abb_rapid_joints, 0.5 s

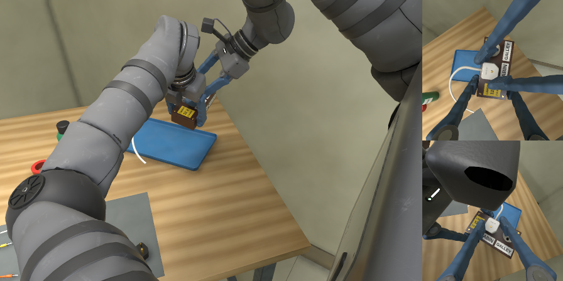R joints 133 -15 136 127 85 83 -3, 525 -321 231, 61 33 -72, 67 -69 25, 35. L joints 77 -14 -73 72 -147 94 148, 517 -291 192, 22 -40 -89, -97 -14 -18, 64. Camera 124 215 624, 42 -65 -63, -84 -54 0
T_ROB_R: MoveAbsJ [132.6,-15.0,136.3,126.8,85.3,83.3,-2.6], vmax, fine, tool0;
T_ROB_R: g_MoveTo 34.6;
T_ROB_L: MoveAbsJ [76.5,-13.7,-73.4,71.6,-146.5,93.7,148.3], vmax, fine, tool0;
T_ROB_L: g_MoveTo 64.2;

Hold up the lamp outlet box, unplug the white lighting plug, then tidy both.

T_ROB_R: MoveAbsJ [133.3,-14.6,136.6,128.2,86.5,84.4,-6.0], vmax, fine, tool0;
T_ROB_R: g_MoveTo 25.1;
T_ROB_L: MoveAbsJ [76.6,-13.9,-73.5,71.1,-146.4,93.8,148.1], vmax, fine, tool0;
T_ROB_L: g_MoveTo 54.3;
